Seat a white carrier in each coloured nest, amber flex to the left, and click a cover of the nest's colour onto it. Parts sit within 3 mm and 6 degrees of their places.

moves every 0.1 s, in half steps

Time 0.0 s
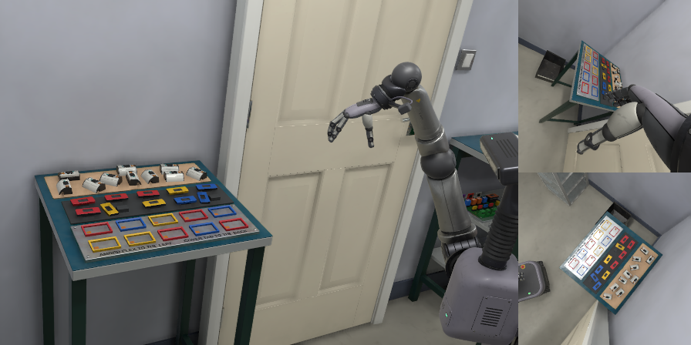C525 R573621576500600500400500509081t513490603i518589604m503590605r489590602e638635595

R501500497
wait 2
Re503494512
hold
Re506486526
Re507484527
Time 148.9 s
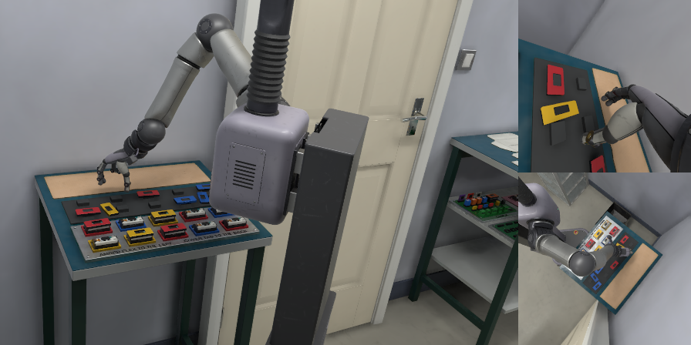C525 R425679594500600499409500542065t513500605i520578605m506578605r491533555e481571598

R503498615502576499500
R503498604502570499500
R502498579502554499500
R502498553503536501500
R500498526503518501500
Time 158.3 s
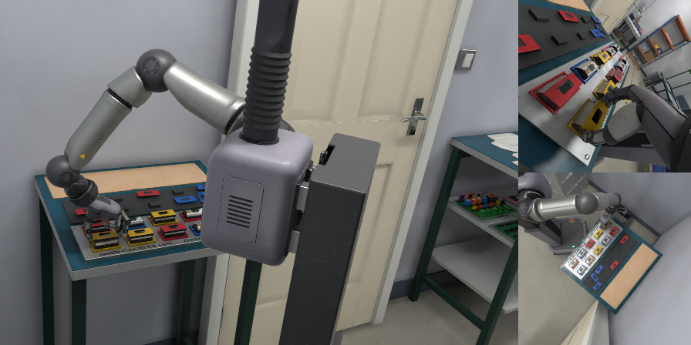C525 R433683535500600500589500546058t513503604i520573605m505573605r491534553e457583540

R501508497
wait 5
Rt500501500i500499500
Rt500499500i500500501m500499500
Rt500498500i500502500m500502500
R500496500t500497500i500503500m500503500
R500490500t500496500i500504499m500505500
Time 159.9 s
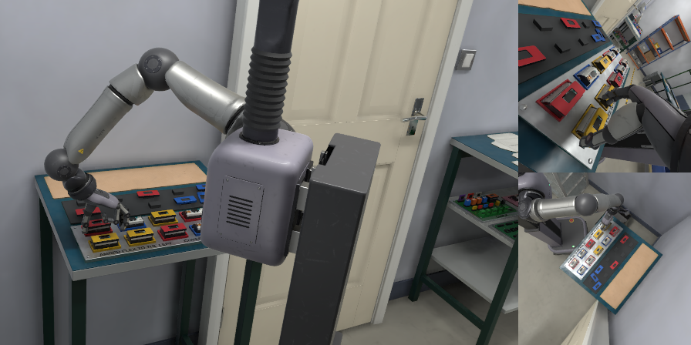C525 R430680540500600500589500546074t513496604i520583605m505582605r491534555e458583542

R440496613
R434500621
R437502618
R444506607
R459514581
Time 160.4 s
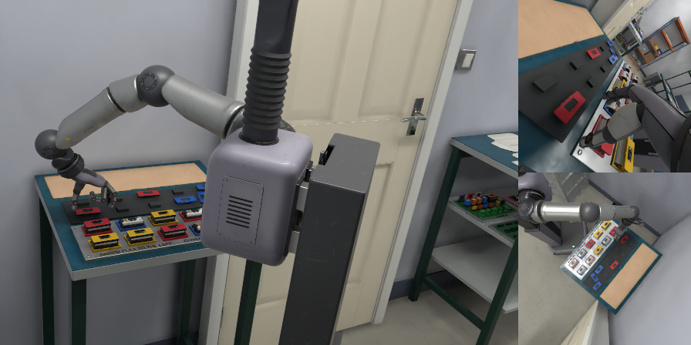C525 R417681565500600499590500544074t513496604i520583605m505583605r491534555e457595546

R471522552
R486524525
R494520507
hold
R501504497
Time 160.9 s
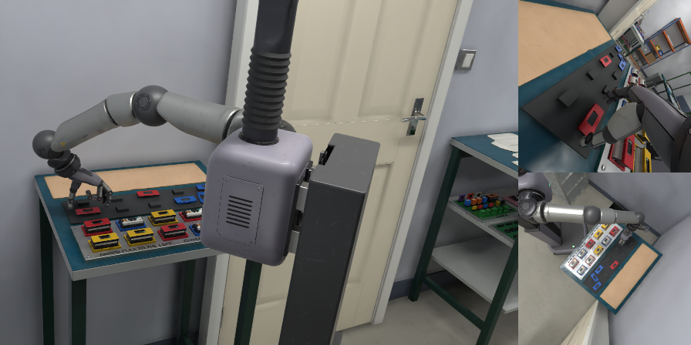C525 R413685572500600500590500545074t513496604i520583605m505583605r491534555e455604545

hold
hold
hold
R502504495500502500500t500506500i499495500m500495500
R502512495
R501518493t500506500i500495500m500495500
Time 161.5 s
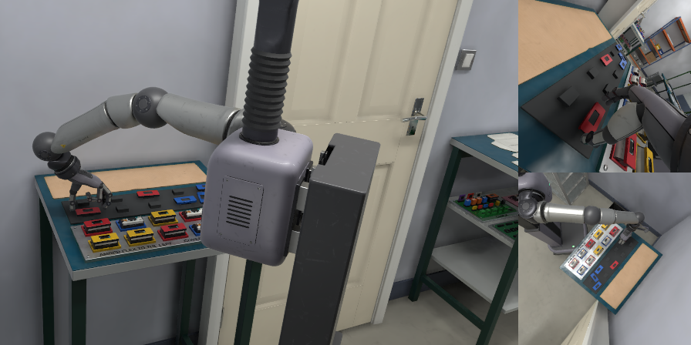C525 R413687571500600500590500544065t513501604i520578605m505578605r491534555e455605545

R502520495t500506500i500495500m500495500
R501516497t500506500i500495500m500495500
Rt500506500i500495500m500495500
R501504497t500501500i501500500m500498500
Rt500505500i500498500
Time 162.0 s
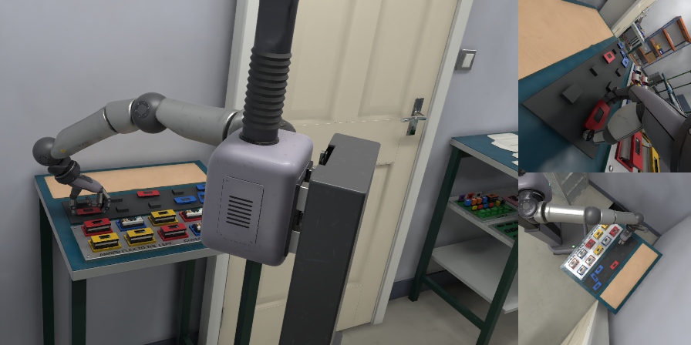C525 R413689571500600500590500544058t513504604i520575605m505574605r491534555e455608544

Rt500510500i499496500m500497500r500500498
Rt500513500i499494500m500495500
Rr500500498
Rt501513499i500493500m500493499r500500498
Rr500500498
Rr500500498
hold
R502498499r500500498
R502490499
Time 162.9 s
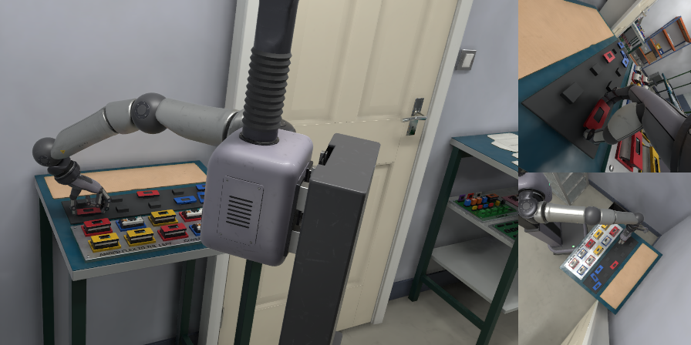C525 R413690571500600500590500544055t513506604i520574605m506574605r491534551e455608544

R506480498
R523466499r500501498
R549456500
R592454504500498500500e543386549
R629462504500496500500r500501498
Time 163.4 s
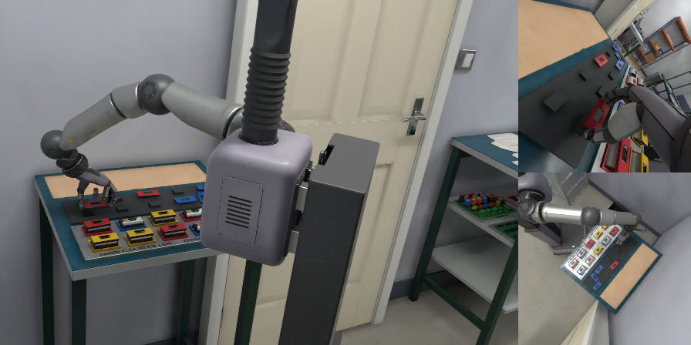C525 R420683572500600500590500544055t513506604i520574605m506574605r491535548e459596549

R657476504500496500500
R667488502
R669494503499498498500
R669498503499498498500e580436537
R669498503e576442528
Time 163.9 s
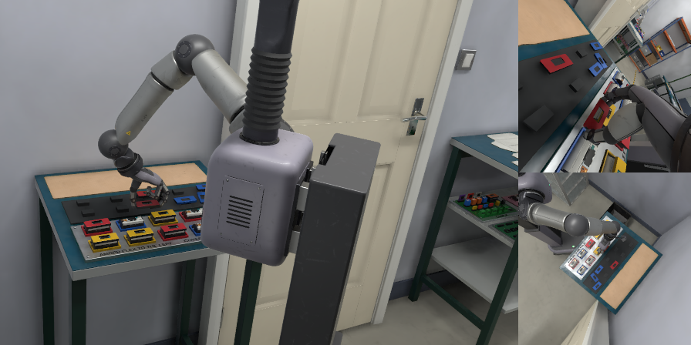C525 R454680574499600500589501546055t513506604i520574605m506574605r491536547e476576561

R669498503499498498500
R669498503
R669500503
R665500503
R654500503
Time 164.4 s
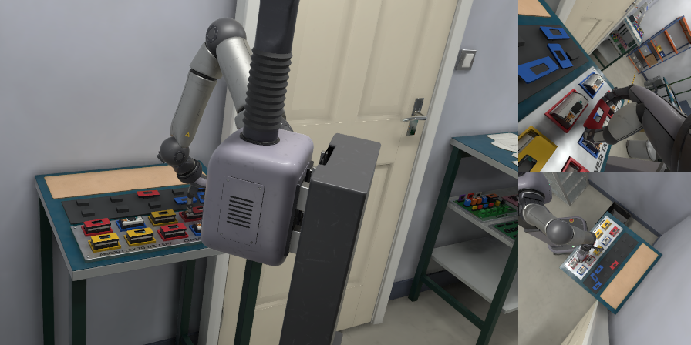C525 R490681575499600500588501547055t513506604i520574605m506574605r491536547e491566564

R624502502
R589504501
R549510500
R522512500
R506510500
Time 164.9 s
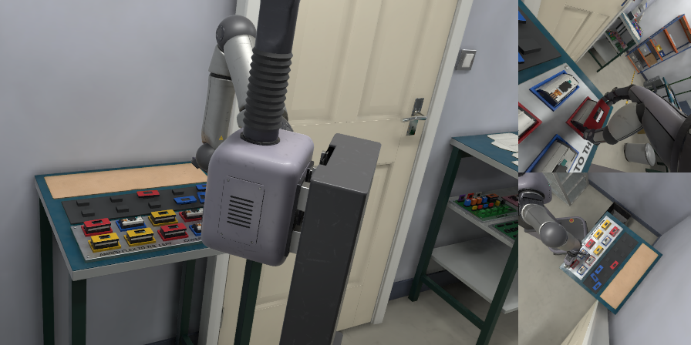C525 R508682576500600500588500547055t513506604i520574605m506574605r491536547e495565566

R500504500
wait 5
R497500499
hold
R497500499
hold
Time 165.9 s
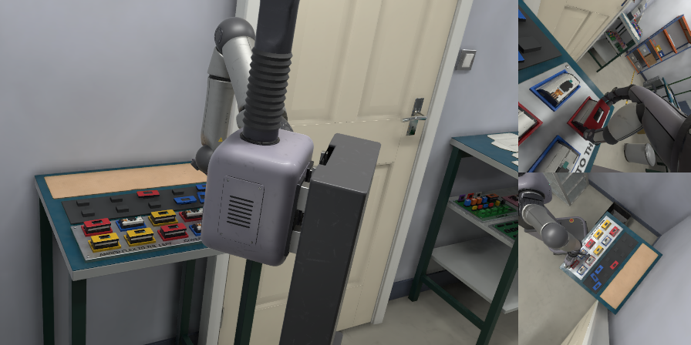C525 R508683576500600500588500547055t513506604i520574605m506574605r491536547e494566566

hold
R500500500500498500500
R499502503500496500500
R499506503
R500510500
R499510498
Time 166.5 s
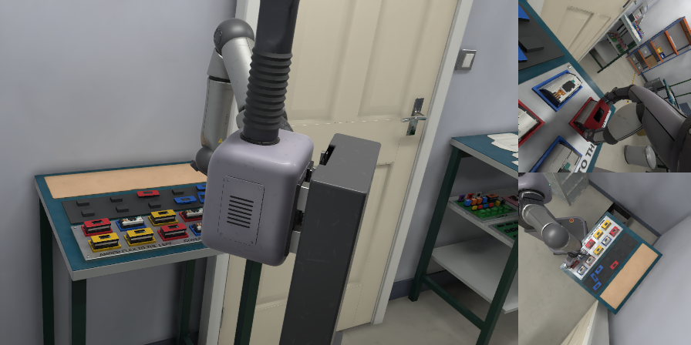C525 R508684577500600500587500549055t513506604i520574605m506574605r491536547e494567567

R499508498
hold
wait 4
Rt501506500i499497500m500497500
R501498497t500501500i500500501m500500501
Rt500499500i500502500m500502500
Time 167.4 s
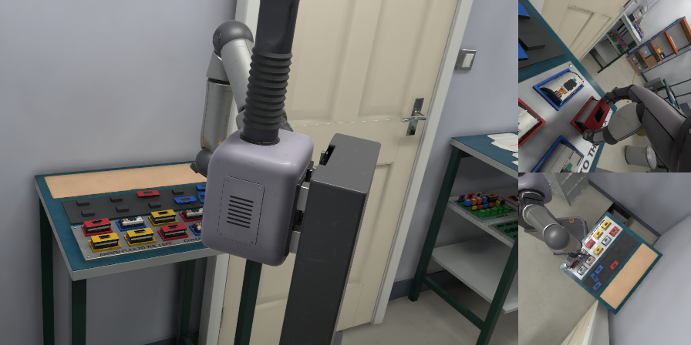C525 R508685577500600500587500549057t513505604i520575606m506575605r491536547e494568567

R499496498t500497500i500503500m500503500
R499490498t500496500i500504500m500504500
R498484501t500492500i500507500m500507500r500499502
R494476511500502500500r500498505
R487474527500506500500r500498506
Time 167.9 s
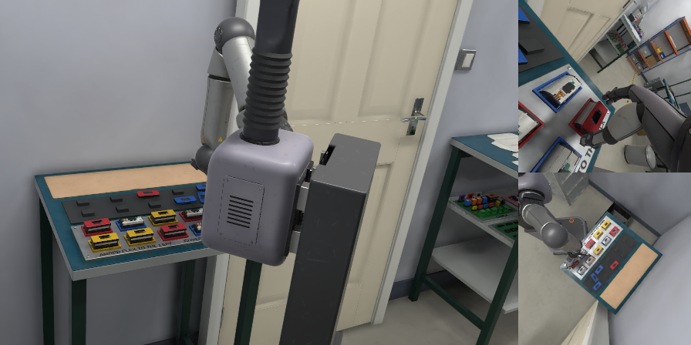C525 R507682578500600500588500548073t513497604i520582605m506582605r491535550e494566566

R472478559500510500500r500499505
R460486589500512500500r500500504
R447494616500512500500
R441498632500510500500
R438500637
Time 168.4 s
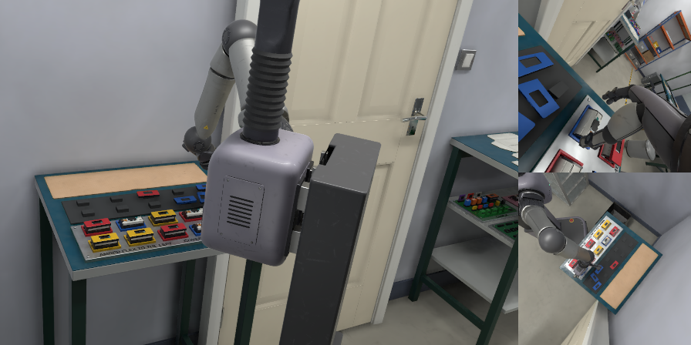C525 R499680596500600499591500541074t513496604i520583605m506583605r491534555e499567569

R438500637503504501500
R442502629503504501500r500500501
R446504619503504501500
R459512592
R471520563
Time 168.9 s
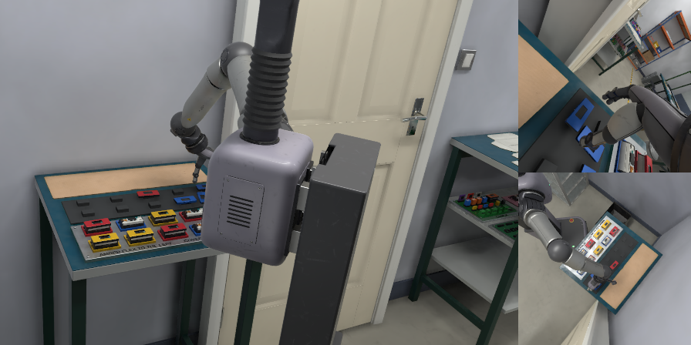C525 R486682624500600499592500538074t513496604i520583605m506583605r491534556e499581576

R485522532
R494520513
hold
hold
R499500498
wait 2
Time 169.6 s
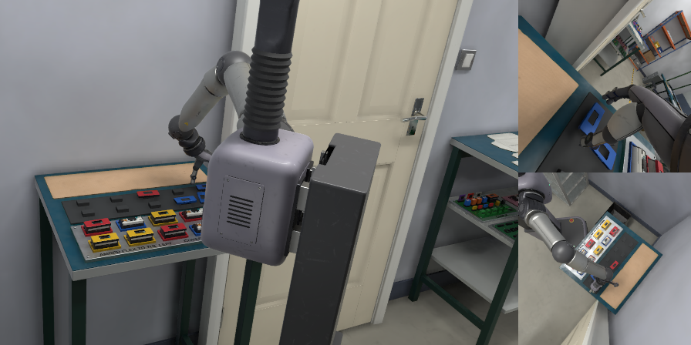C525 R485685627500600500592500538074t513496604i520583605m506583605r491534556e497587577

hold
R503504497t500506500i500495500m500495500
R504512494
R504518494t499506500m500495500
R503520497t499506500i500496500m500495500
R501516497t500506500i500495500m500495500
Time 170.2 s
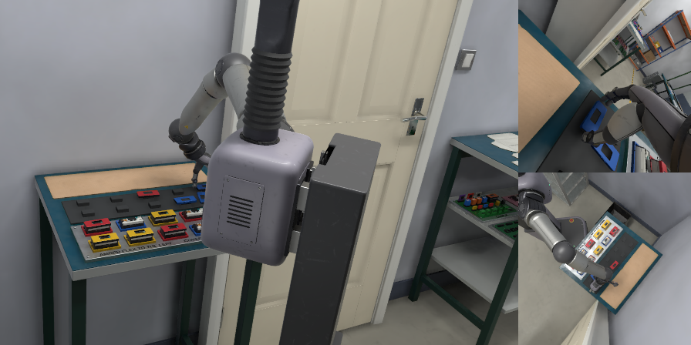C525 R486688627500600500592500538062t513503604i520577605m506577605r491534556e496589578

Rt500506500m500495500
Rt500501500i500495500m499500500
R499500498t500504500i500499500m500498500
Rt500509500i500497500m500496500r500500498
Rt501514499i499496500m500494499
Ri499495500r500500497
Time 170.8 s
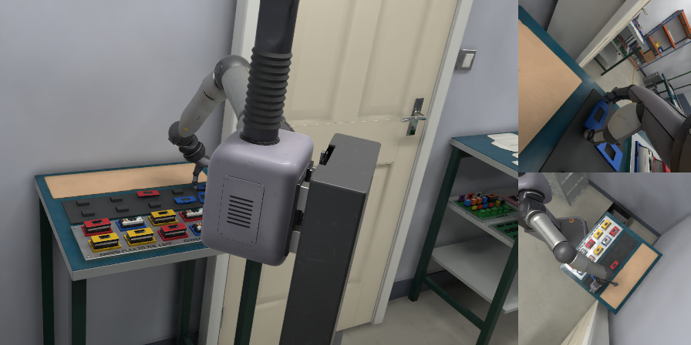C525 R485690627500600500592500538056t513506604i520575605m505575605r491534554e496590578

Ri499493500m500493499
Rr500500498
Rr500500498
hold
Rt500513500r500500498
R501490497
R502480495r500501498
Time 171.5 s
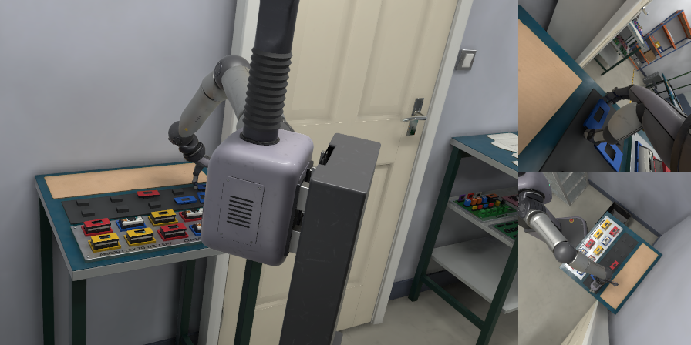C525 R485689627500600500592500538055t513506604i520574605m505574605r491534550e496590578

R508466477500498500500
R517458452500494500500i500494500r500501498
R532456414500490500500e517416474
R545462381500488500500
R554474360500486500500t500513499r500501499
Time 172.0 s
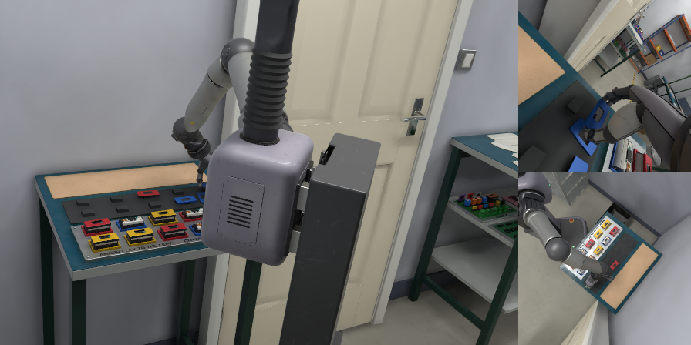C525 R490682615499600500590500543055t513506605i520574605m506574605r491535548e499576574

R555486357499486498500
R545498381497488499500
R532506414
R517512452
R508514477
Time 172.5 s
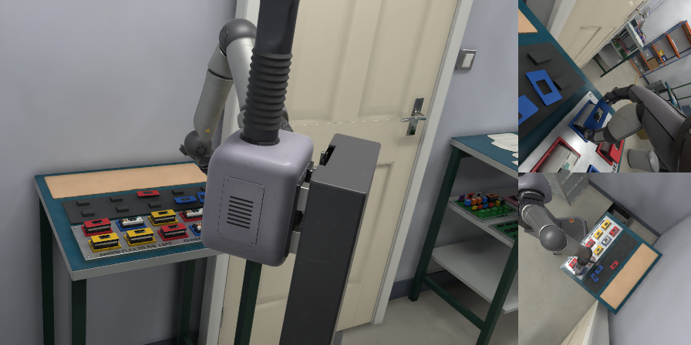C525 R499681593500600500587500550055t512506605i520574605m506574605r491536547e497567568

hold
R500506496
hold
hold
hold
R500500500
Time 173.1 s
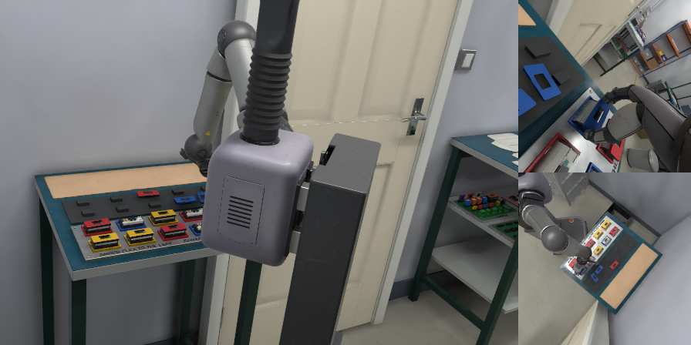C525 R499683592500600500587500550055t512506605i520574605m506574605r491536547e496568568

R503502501
R502506499
R502510499
R499510498
hold
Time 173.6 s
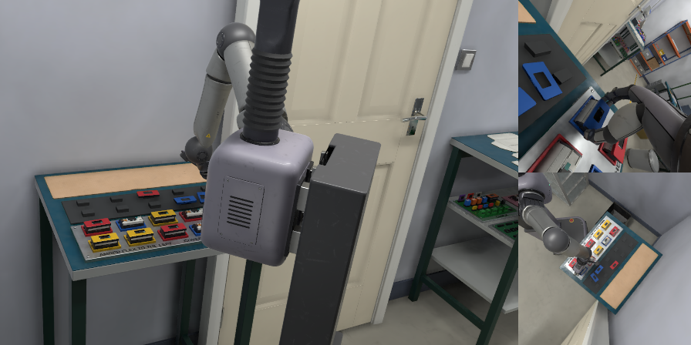C525 R499685592500600499587500550055t512506605i520574605m506574605r491536547e496569569

R499502498
hold
hold
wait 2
R499498498t500506500i500497500m500497500
R499496498t500501500i500500501m500499500
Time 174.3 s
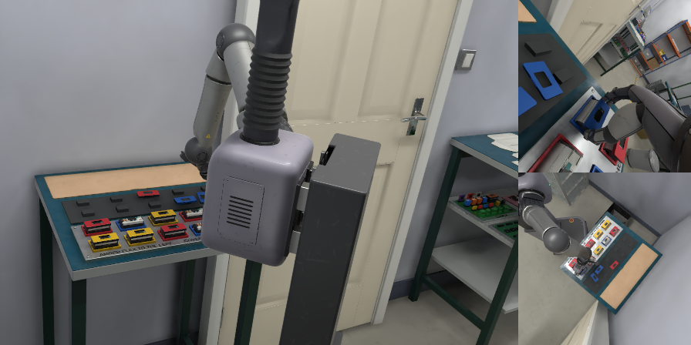C525 R499685592500600499587500550056t512506604i520574605m506575605r491536547e495570569

Rt500499500i500502500m500502500
Rt500497500i500503500m500503500
R499490498t500496500i500504500m500504500
R500482500
R495474504502488499500t500497500i500501500m500501500r500499503
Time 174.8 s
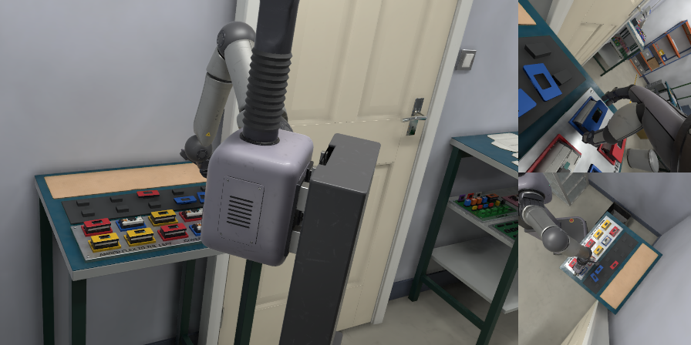C525 R499683592500600500587500550065t512502605i520579606m506579605r491536547e496568568

R490472513502474499500r500499504
R480480525500448500500r500499504
R474488536500428500500r500499504
R468496543500412500500r500499504
R465500546500406500500
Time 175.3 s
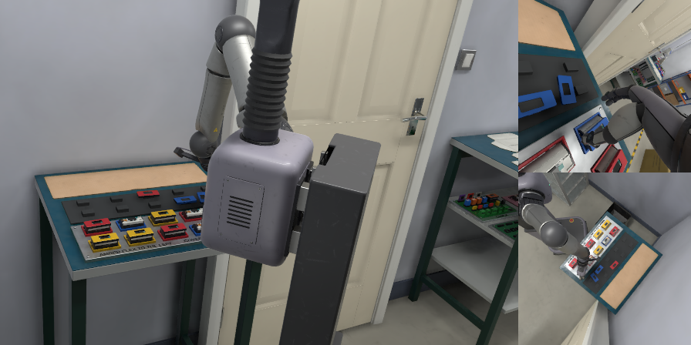C525 R494680599500600500556500583066t512500604i520579605m506579605r491534554e495565565

R463500547500402500500r500499502
R464500549501402502500e557504524
R466500548501404502500e575510532
R467504546501410502500e581518534
R473514535500426500500
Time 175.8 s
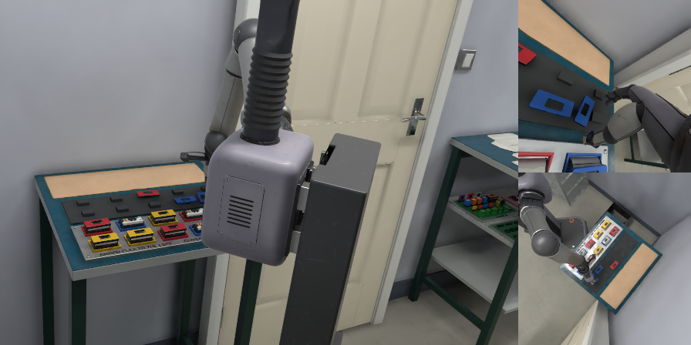C525 R487681610500600499490501600066t512500604i520579605m506579605r491534555e505566569

R479524523500446500500
R487526512500470500500
R493522505
R498514501
hold
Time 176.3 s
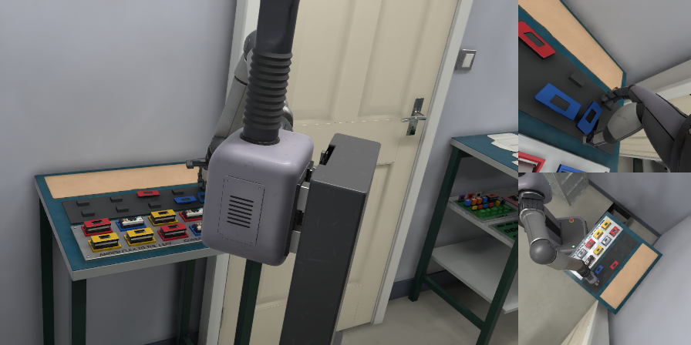C525 R485686612500600499472501596066t512500604i520579605m506579605r491534555e511571574

hold
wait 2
R501504497
R503510497500498500500
R503518497
R501522497
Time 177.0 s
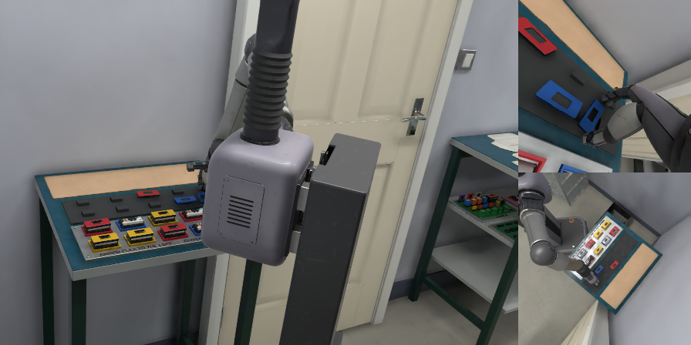C525 R485688612500600499472501596066t512500604i520579605m506579605r491534555e512573575

R501522497
R499518498
R499512498
Rm500504501
R498506501500500500500
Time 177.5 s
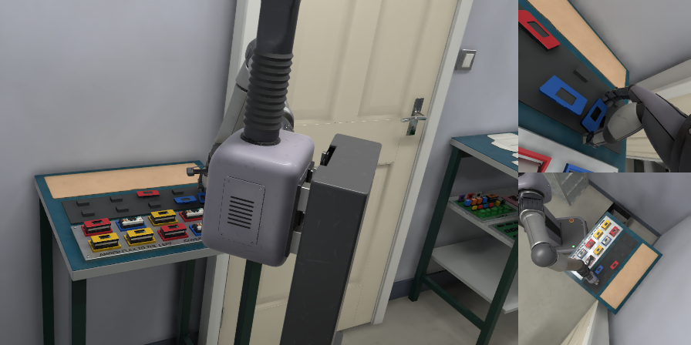C525 R486690612500600500472500596064t512500604i520579605m505576605r491534555e512576577

Rm500505501
Rm500506501
Rt501504500i500496500m500497501
R498502501t501505500m500495500
Ri500495500
R499500498t500501500i500495500m501500500
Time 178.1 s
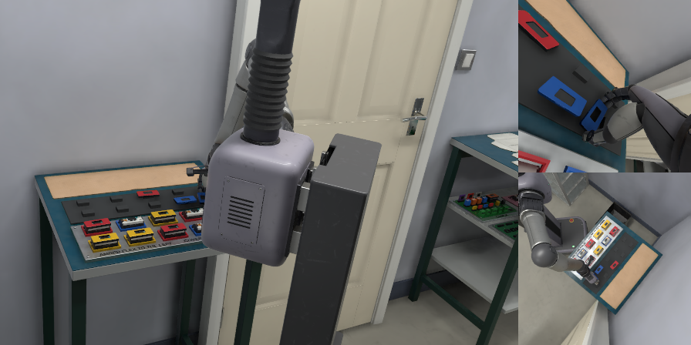C525 R485690612500600501472499596058t513503604i520575605m505572605r491534555e512576577

Rt499500500i500495500m500501500
Rt500501500i500501500m500500501
Rt500504500i500501500m500499500
Rr500500499
Ri500499500
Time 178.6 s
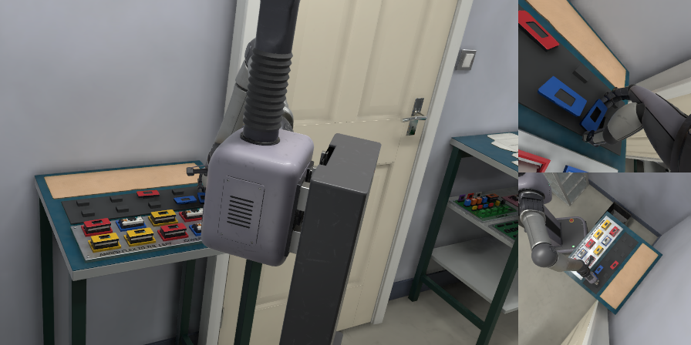C525 R485690612500600500472500596058t513503604i520574605m505573605r491534555e512576576

Rt500502500
Rr500500499
Rm500498500
hold
R499494498
R499486498
R500472489500508500500
R501460476500520500500
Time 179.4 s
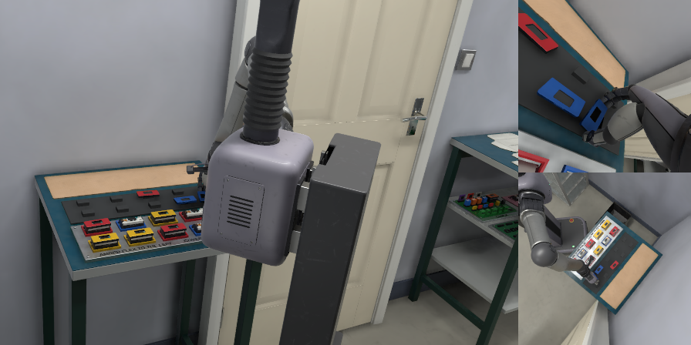C525 R485688612500600500473500596058t513503604i520574605m505573605r491534554e512574575

R503456449500538500500
R505458427500556500500e450452462
R508470408500572500500e442462463
R510480401499580498500e444476468
R512490396499584498500
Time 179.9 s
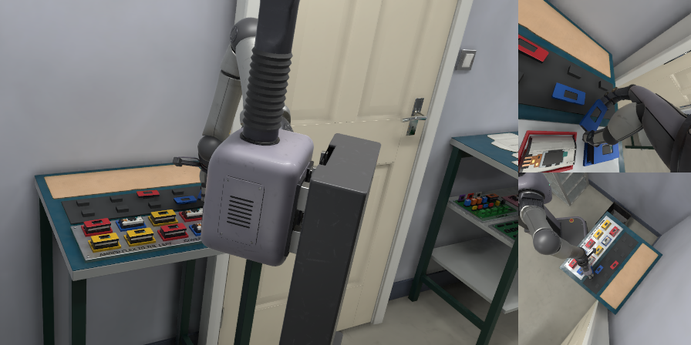C525 R486681597499600500513500599058t513503604i520574605m505573605r491534554e502565568

R512496396499584498500t501503500
R511498394499584498500
R512500396499582498500
R509498399499580498500
R510500408500574500500
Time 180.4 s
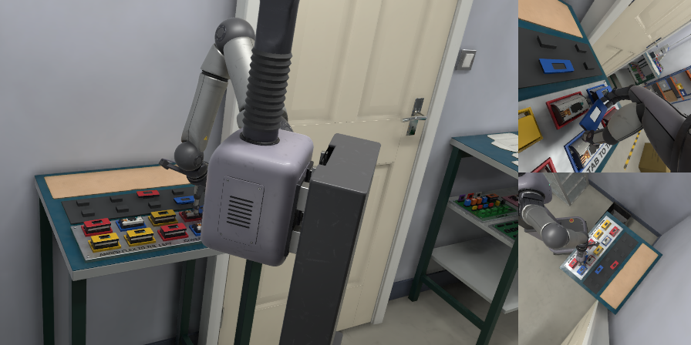C525 R489680575500600501568500574057t513503604i520574605m505573605r491534554e494567566

R506500429498556501500
R507504452498538501500
R503506475498520501500
R502508488
R500506496
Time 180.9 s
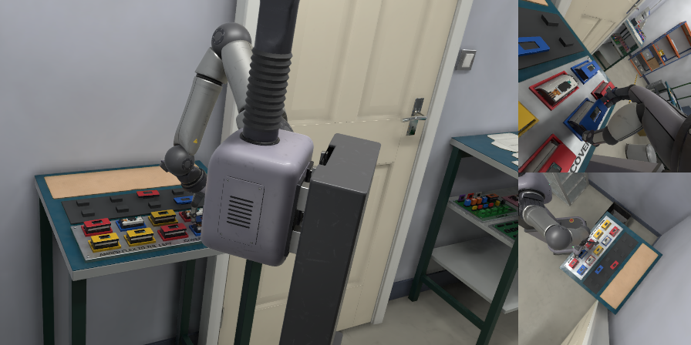C525 R490681566500600500586500552057t513503604i520574605m505573605r491534554e493569568

R499504498
hold
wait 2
R499500498
R500502500
R500506500
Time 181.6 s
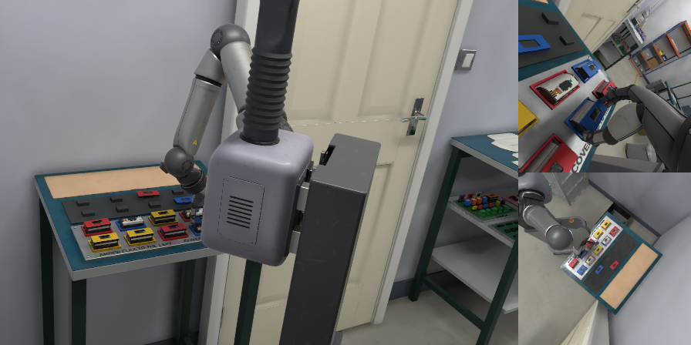C525 R490682566500600500586501552057t513503604i520574605m505573605r491534554e492570568

R499510498
R499510498
R499508498
hold
hold
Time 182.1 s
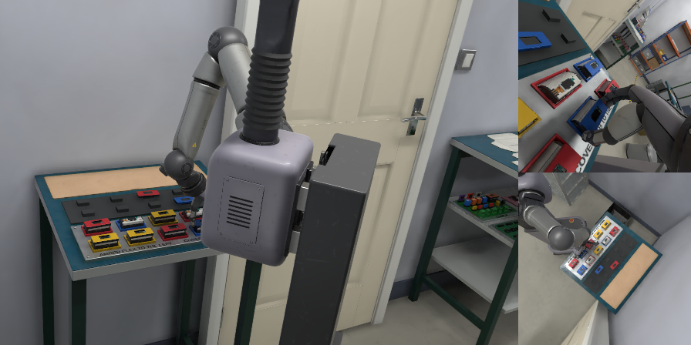C525 R490684566500600500586500552057t513503604i520574605m505573605r491534554e491572568

hold
hold
Rt499502501
hold
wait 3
R499498498t500501500m500499500
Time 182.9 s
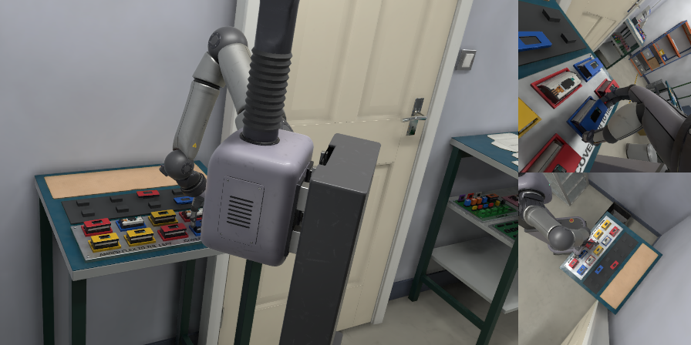C525 R490684566500600500586501552058t513503605i520574605m505573605r491534554e491572569

Rt500500499i500499500m500499500
Rt500498500i500502500m500502500
R499496498t500497500i500503500m500503500
R499490498t500496501i500505500m500505500
R496484501500502500500t500495500i500507500m500508500r500500501
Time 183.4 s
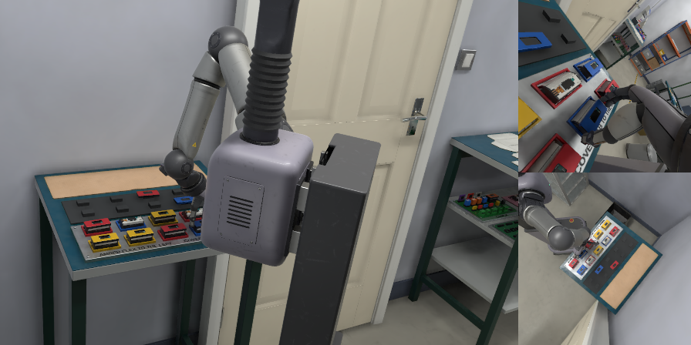C525 R490684566499600500586501552064t513499605i520576605m505576605r491534554e491571568

R484478513500504500500t500497500i500506500m500507500
R464478529500508500500
R436484556502510499500r500500501
R413492578502512499500
R395496594500512500500
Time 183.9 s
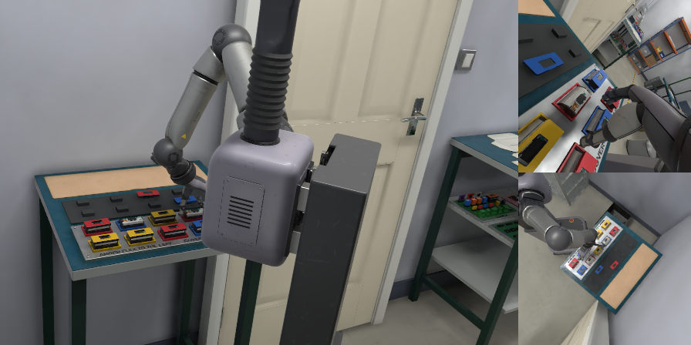C525 R481680574500600500588500547073t512496605i520582605m505582605r491534555e492571569

R389498600500510500500
R386498602500508500500
R388500601
R391502598501504502500
R399504592
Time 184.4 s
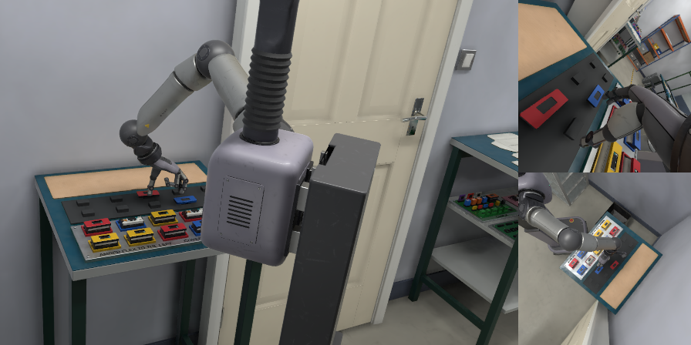C525 R457680596501600499591500542073t512496605i520582605m505582605r491534555e484582570

R422512570501502502500
R448520547
R473524524
R489520511
R496512501
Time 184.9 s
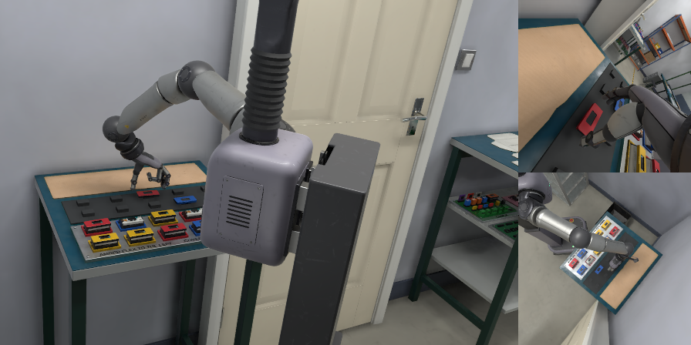C525 R445685606500600499591500541073t512496605i520582605m505582605r491534555e476594568

hold
R501500497
hold
hold
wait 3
R504496499
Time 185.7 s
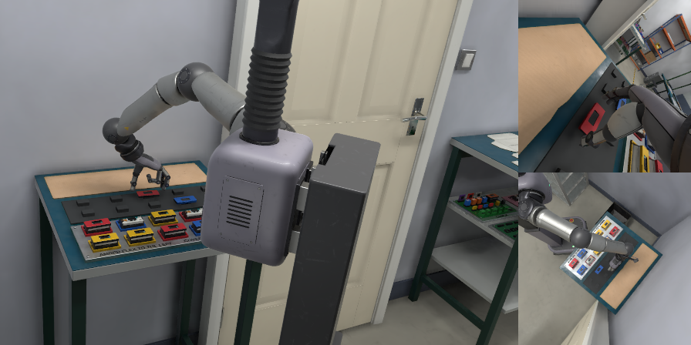C525 R445685606500600500591500541073t512496605i520582605m505582605r491534555e476594568

hold
hold
R501498497
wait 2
R502506495t500504500i500495500m500495500
R504514494
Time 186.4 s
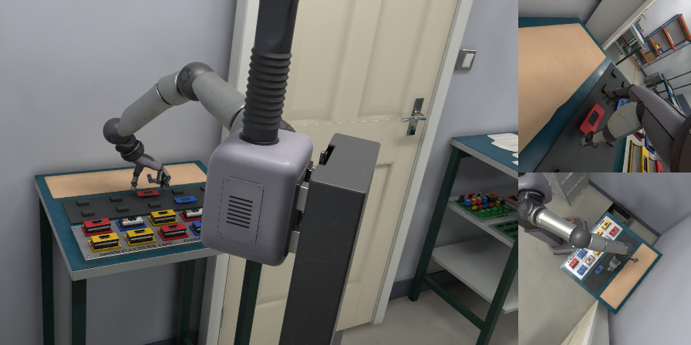C525 R446686606500600500591500541069t513498605i520580606m505580605r491534555e476594568

R504520494m500495500
R502522495t500503500i500496500m500495500
R501516497t500503500i500496500m500495500
R501510497500502500500i500495500m500495500
Rt500503500i500496500m500495500
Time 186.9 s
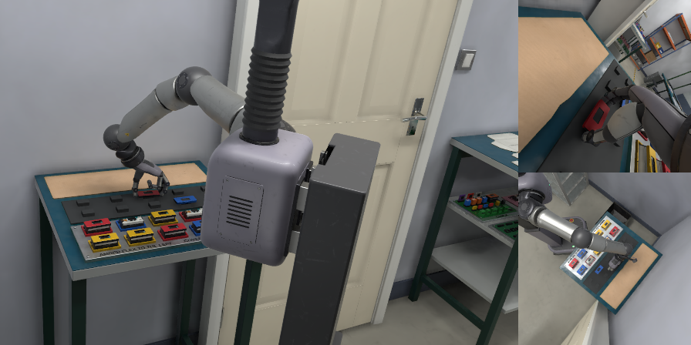C525 R446690605500600500591500540058t513502605i520573605m505573605r491534555e475597568

Rt500500499i500495500m500495500
Rt500498500i500499500m500501500
Rt500504500i500499500m500499500
Rt500510501i499498500m500498500r500501498
Rt500513500i499495500m500494499r500500497
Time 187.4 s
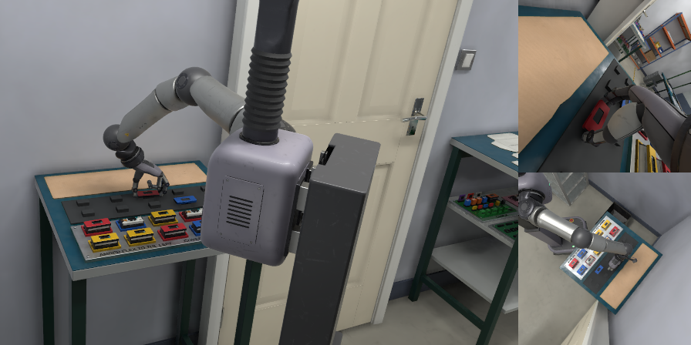C525 R446690605500600500592500540056t513503605i520572605m505572605r491534554e475597568

Rt500511500
Ri500493500m500493499r500500498
Rr500500498
R501496497t500511500r500500498
R501490497r500500498
R503482497
